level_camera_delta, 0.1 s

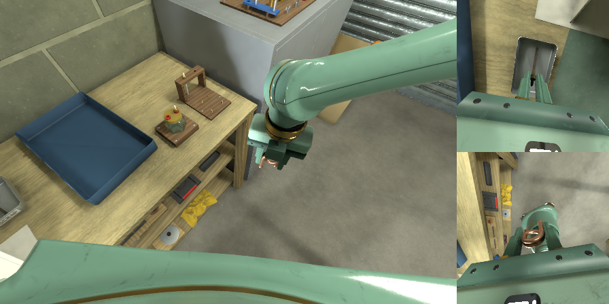R 96 402 225, -1 100 0, 95 1 -32, 40. L -664 504 184, 18 97 -14, -64 0 -77, 12. Base. Camera 576, 0 85 53, 100 0 0

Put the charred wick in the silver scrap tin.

R500500500500500500490 L491514508506500508489 B500500500
